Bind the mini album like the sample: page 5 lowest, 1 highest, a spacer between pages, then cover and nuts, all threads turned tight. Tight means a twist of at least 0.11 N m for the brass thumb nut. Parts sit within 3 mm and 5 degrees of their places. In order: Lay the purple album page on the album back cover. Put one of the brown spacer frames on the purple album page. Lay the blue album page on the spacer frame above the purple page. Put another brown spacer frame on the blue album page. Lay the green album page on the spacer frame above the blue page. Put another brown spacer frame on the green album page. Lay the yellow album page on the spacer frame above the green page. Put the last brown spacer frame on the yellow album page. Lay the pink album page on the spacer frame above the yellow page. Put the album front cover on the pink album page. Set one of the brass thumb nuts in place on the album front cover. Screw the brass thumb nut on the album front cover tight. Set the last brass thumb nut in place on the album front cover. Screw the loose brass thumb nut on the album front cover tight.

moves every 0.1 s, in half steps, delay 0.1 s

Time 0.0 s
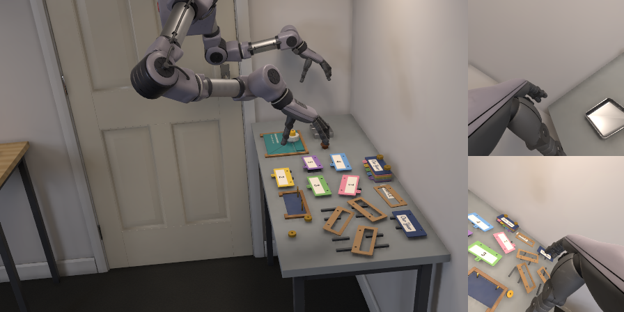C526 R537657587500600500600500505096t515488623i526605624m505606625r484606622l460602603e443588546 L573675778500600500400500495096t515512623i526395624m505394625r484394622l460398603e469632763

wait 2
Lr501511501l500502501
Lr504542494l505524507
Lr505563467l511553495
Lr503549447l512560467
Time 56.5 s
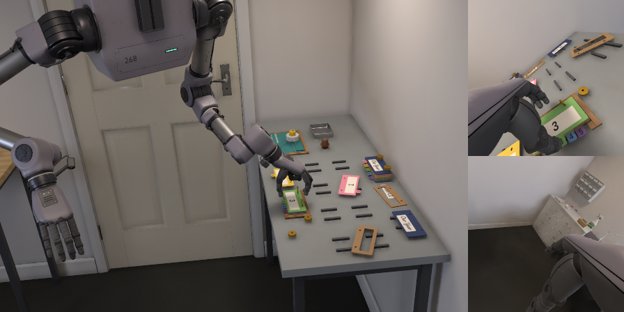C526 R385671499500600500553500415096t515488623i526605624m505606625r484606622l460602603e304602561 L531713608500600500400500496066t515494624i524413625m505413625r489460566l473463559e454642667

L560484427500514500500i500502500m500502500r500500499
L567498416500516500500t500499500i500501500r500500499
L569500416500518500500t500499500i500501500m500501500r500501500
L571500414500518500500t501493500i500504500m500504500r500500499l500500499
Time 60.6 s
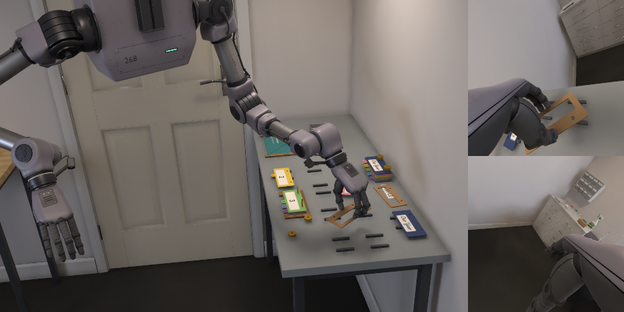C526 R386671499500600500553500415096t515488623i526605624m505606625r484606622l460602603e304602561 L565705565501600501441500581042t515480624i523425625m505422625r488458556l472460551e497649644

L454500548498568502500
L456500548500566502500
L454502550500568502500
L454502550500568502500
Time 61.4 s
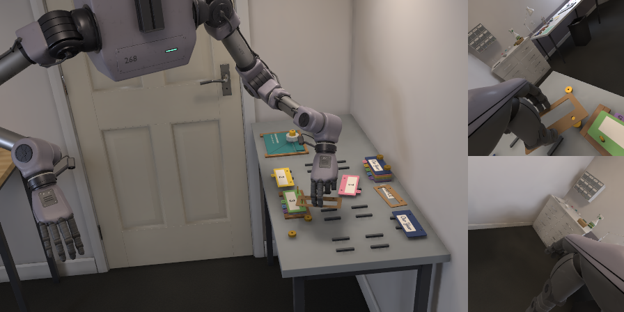C526 R386671499500600500553500415096t515488623i526605624m505606625r484606622l460602603e304602561 L546705584501600500532499595042t515480624i523425625m505422625r488458556l472460551e509637669

L456500548500566502500
L456502548500566502500
L456502548500568502500
L456502550500568502500
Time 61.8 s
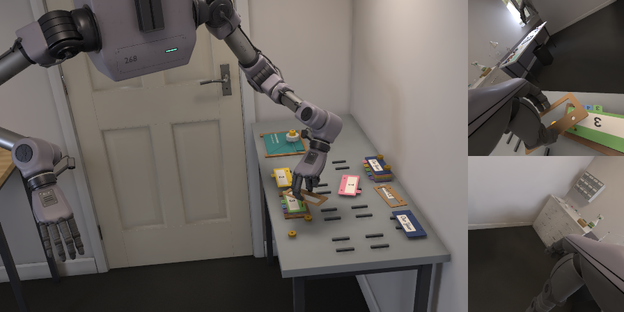C526 R386671499500600500553500415096t515488623i526605624m505606625r484606622l460602603e304602561 L537705594501600500572500569042t515480624i523425625m505422625r488458556l472460551e512634672

L456502548502566500500
L458502548502562500500
L459502542502558502500
L471502533502546502500
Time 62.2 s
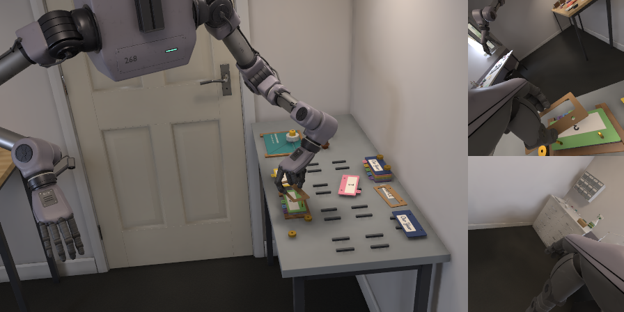C526 R386671499500600500553500415096t515488623i526605624m505606625r484606622l460602603e304602561 L527705603501600499596500529042t515480624i523425625m505422625r488458556l472460551e509636672

L480502522502532500500
L491502513502516500500
hold
hold
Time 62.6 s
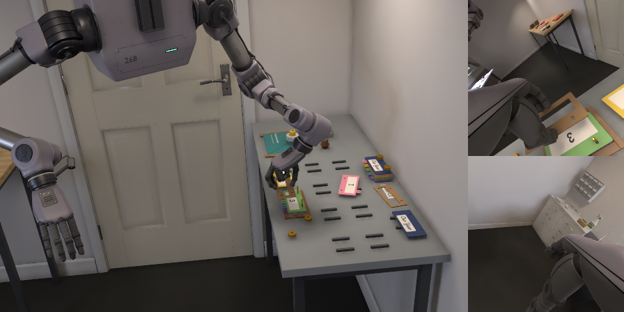C526 R386671499500600500553500415096t515488623i526605624m505606625r484606622l460602603e304602561 L523705608500600500600500505042t515480624i523425625m505422625r488458556l472460551e504639671

L502500500500500500500
hold
L502500500
L514504503
L529510506500498500500
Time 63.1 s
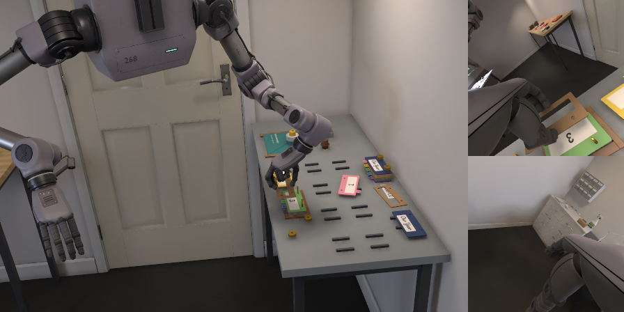C526 R386671499500600500553500415096t515488623i526605624m505606625r484606622l460602603e304602561 L523706609500600500600500505042t515480624i523425625m505422625r488458556l472460551e504639670

L539518509500496500500
L537522509
L525522506
L510520501
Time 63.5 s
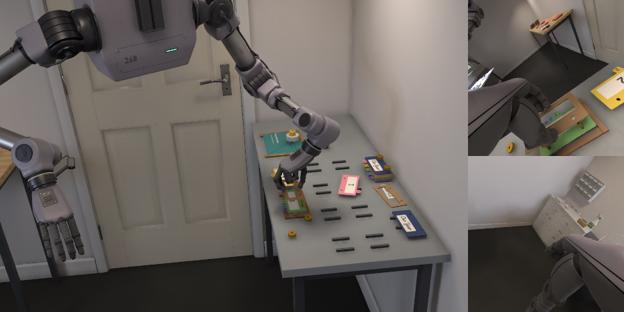C526 R386671499500600500553500415096t515488623i526605624m505606625r484606622l460602603e304602561 L530709610500600500600500507042t515480624i523425625m505422625r488458556l472460551e508638669

L500518500
L498512500
L500508500
L500506500
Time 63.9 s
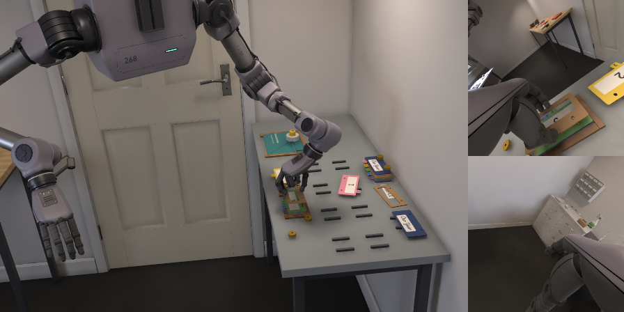C526 R386671499500600500553500415096t515488623i526605624m505606625r484606622l460602603e304602561 L531712610500600500600500506042t515480624i523425625m505422625r488458556l472460551e508639667

L500504500
hold
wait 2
L500510500
L500520500
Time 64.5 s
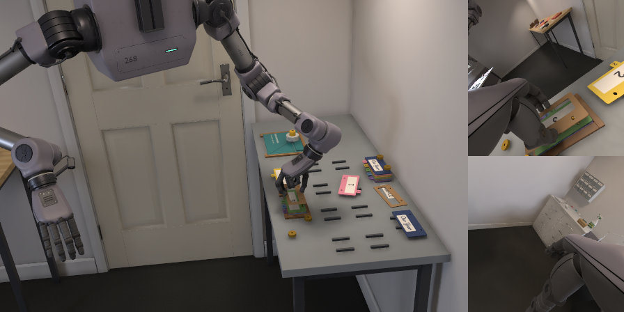C526 R386671499500600500553500415096t515488623i526605624m505606625r484606622l460602603e304602561 L531713610500600500600500506042t515480624i523425625m505422625r488458556l472460551e507639666

L498526498
L500524500
L500518500
L502512500r500499500
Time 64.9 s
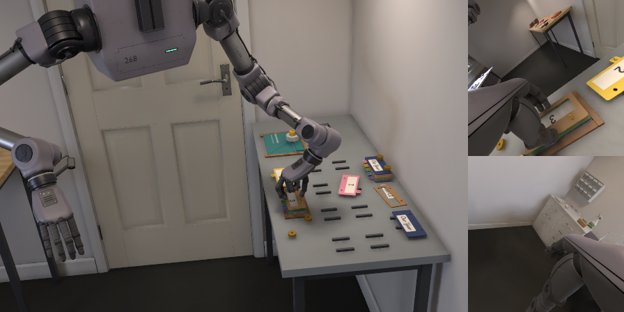C526 R386671499500600500553500415096t515488623i526605624m505606625r484606622l460602603e304602561 L530718610500600500600500507042t515480624i523425625m505422625r488458556l472460551e506641664

Lt501492499i500503500m500505500r500500502l500500502
L500502500500502500500t501500500i500498500m500501500r500502506l500502505
Lt500506500i500496500m500498500r500502507l501502506
Lt500507500i500495500m500498500r500501506l500501505
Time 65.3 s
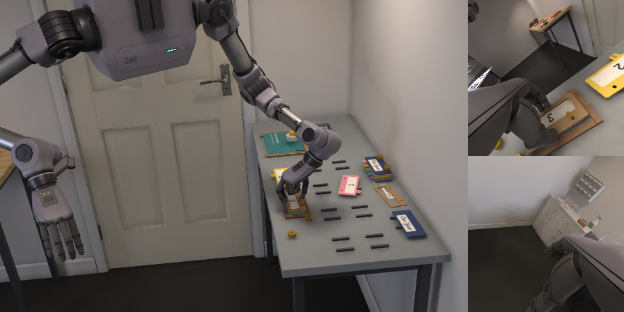C526 R386671499500600500553500415096t515488623i526605624m505606625r484606622l460602603e304602561 L531719610500600500600500506042t515480624i523425625m505422625r488458558l473461553e505642662

Li500497500r500501505l500501504
Lt500502500
L500498500t500501500i500499500m500499500l500500501
L500484500t500502500i500498500m500497500
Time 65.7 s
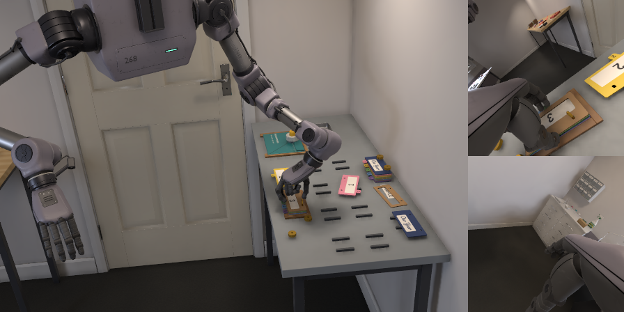C526 R386671499500600500553500415096t515488623i526605624m505606625r484606622l460602603e304602561 L531719610500600500600500506051t515486624i523420625m505420625r489460566l473463559e505642662

L500466500500496500500i500498500
L502456504500476500500t500502500
L502458506500452500500
L503472508500434500500
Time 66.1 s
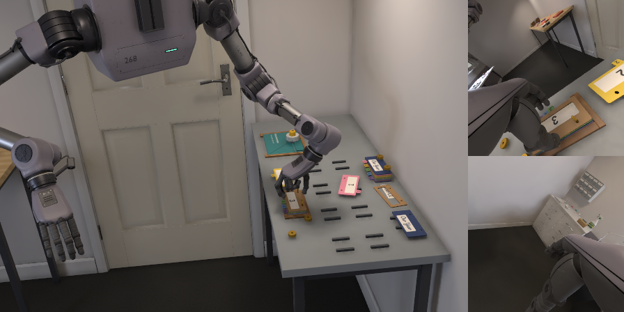C526 R386671499500600500553500415096t515488623i526605624m505606625r484606622l460602603e304602561 L531714610500600500599500512055t515488624i524418625m505418625r489460566l473462559e508639668

L502484506500424500500
L503492508498420500500
L505496508498418500500
L503498510498418500500
